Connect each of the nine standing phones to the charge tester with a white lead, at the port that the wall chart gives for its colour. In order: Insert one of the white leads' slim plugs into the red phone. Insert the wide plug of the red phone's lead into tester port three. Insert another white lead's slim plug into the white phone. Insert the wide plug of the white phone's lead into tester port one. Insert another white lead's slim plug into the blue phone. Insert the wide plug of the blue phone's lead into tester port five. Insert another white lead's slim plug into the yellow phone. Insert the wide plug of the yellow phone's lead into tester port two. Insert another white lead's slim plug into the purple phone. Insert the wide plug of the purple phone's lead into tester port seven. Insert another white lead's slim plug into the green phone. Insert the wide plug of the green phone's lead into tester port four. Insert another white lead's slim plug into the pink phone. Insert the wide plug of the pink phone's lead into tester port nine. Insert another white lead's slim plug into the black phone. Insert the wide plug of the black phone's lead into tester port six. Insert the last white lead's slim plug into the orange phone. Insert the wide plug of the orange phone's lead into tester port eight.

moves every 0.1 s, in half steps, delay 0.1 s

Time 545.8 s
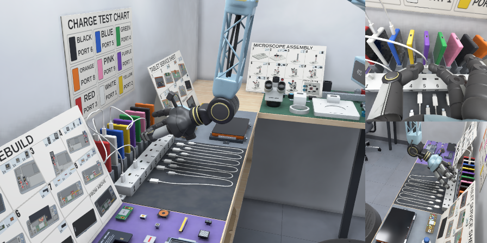C521 R473615516416544531533496594009t500482675i530602673m500515677r470602673e554471489

Ri500514490r500514490
Ri500513490r500512491
Ri500511491r500509493
Ri500507494r500506495
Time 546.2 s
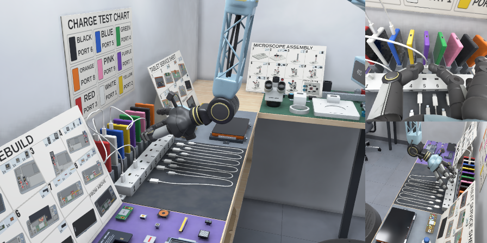C521 R473615516416544531533496594009t500482675i530619661m500515677r470619662e554471489

hold
hold
Rr500502498
hold
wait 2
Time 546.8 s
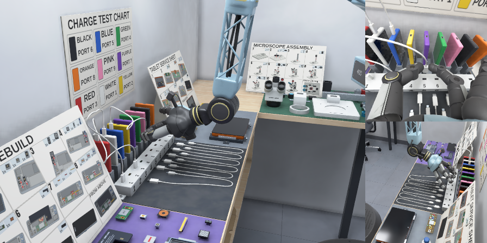C521 R473615516416544531533496594009t500482675i530626656m500515677r470626655e554471489

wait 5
R498514501500502500500
R498528501497504499500
R498534501497504499500
R499530503497504499500
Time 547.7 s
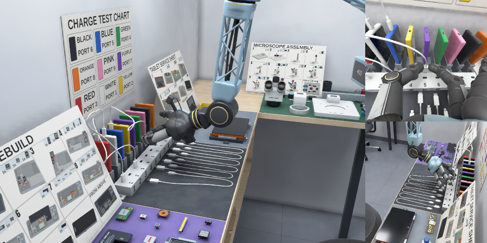C521 R472619516416544532534497594009t500482675i530626656m500515677r470626655e553474489

R499530503497504499500
R499530503497504499500
R500520500498502501500
hold
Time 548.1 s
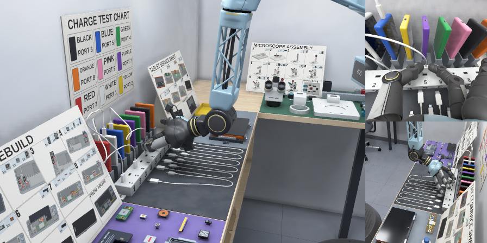C521 R472625516417545534537498593009t500482675i530626656m500515677r470626655e550480489

hold
hold
hold
R500504500503498498500
R501508497505498497500
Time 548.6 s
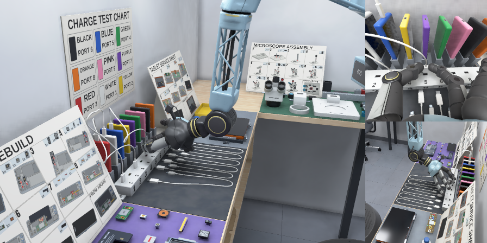C521 R472625516417545534537498593009t500482675i530626656m500515677r470626655e550481489

hold
hold
hold
hold
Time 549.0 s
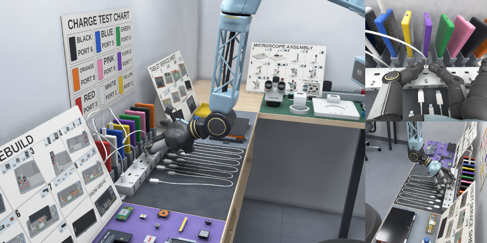C521 R472626516417545534536496593009t500482675i530626656m500515677r470626655e549482488

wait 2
R502502499
R500504500
R498506501
R499506503
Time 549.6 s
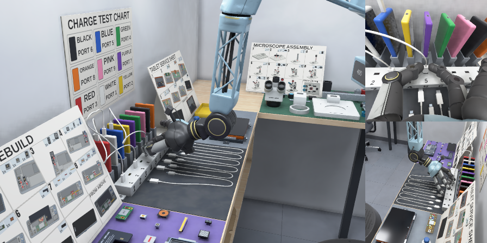C521 R472627516417545534536496593009t500482675i530626656m500515677r470626655e549482488

R498504501
R498504501
hold
hold
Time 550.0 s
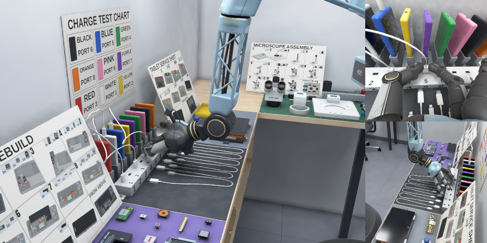C521 R472628516417545534536496593009t500482675i530626656m500515677r470626655e549483488

hold
R500504500
hold
R500506500
R500508500
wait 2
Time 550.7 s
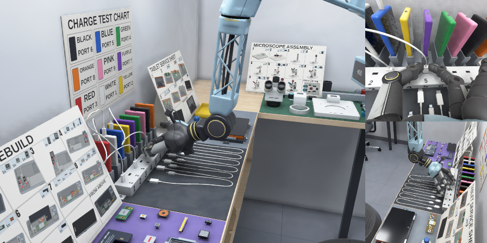C521 R472628516417545534536496593009t500483675i530626656m500515677r470626655e549483488

hold
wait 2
R500508500
R500512500
R500514500
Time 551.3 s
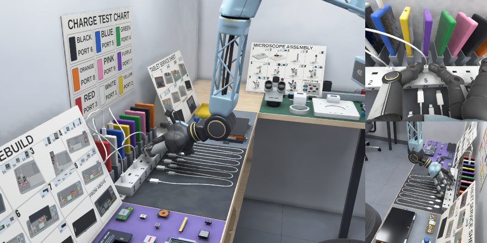C521 R472628516417545534536496593009t500483675i530626656m500515677r470626655e549484488

R500516500
R500516500
R500516500
hold
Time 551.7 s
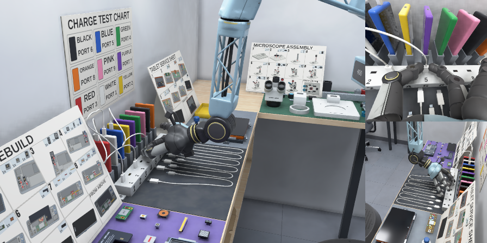C521 R472630516417545534536496593009t500483674i530626656m500515677r470626655e548485488

hold
hold
R499504498
R497500499e502496492
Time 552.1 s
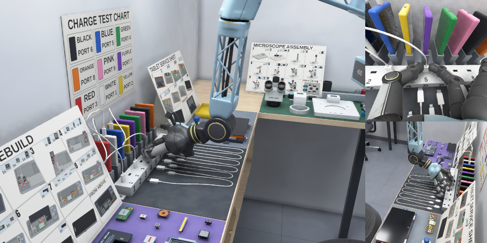C521 R472630516417545534536496593009t500483674i530626656m500515677r470626655e548485488

R497498499
hold
hold
R500500500
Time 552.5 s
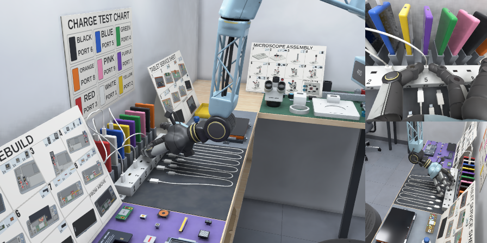C521 R472629516417545534536496593009t500483674i530626656m500515677r470626655e548485487

hold
hold
Rt500493503m500507500
Rt500490504m500506499
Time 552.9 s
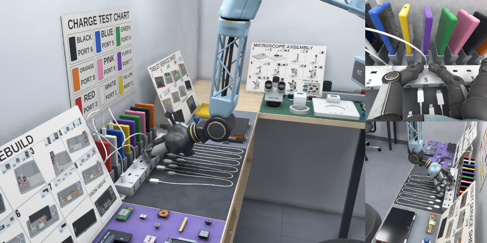C521 R472629516417545534536496593009t500483674i530626656m500515677r470626655e548485487

Rt500487505m500506499
Rt500492503m500507499
Rt500501499m500503500
Rt500506497m500500501
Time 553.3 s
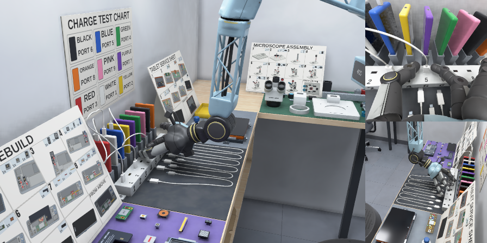C521 R472629516417545534536496593027t500472679i530626656m500523676r470626655e548485487

hold
Rt500504498m500498501
Rm500498501
Rt500502500
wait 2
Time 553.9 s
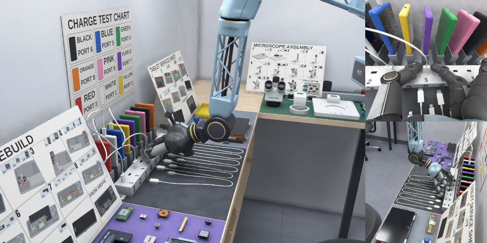C521 R472630516417545534536496593019t500479676i530626656m500521678r470626655e548485487

R508498498
R519498494
R534496490
R546492488
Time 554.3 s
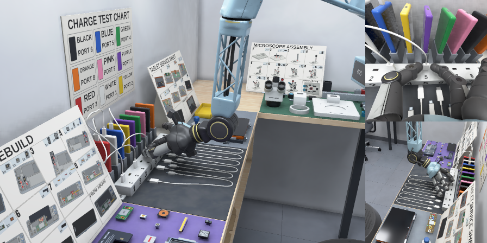C521 R475629515417545534536496593018t500479676i530626656m500520678r470626655e549484487

R556490485
R559490483
R539494487
hold
